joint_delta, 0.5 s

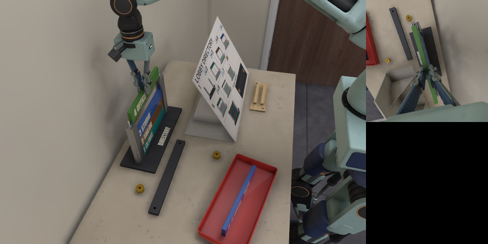R joints 15 56 32 61 -27 70 -75, 671 13 238, 0 1 -100, 100 0 0, 11. Torso joints 438. Base. Camera 309 646 812, 24 -65 -72, -96 -29 -7

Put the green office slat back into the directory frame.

R499518490524491454509489
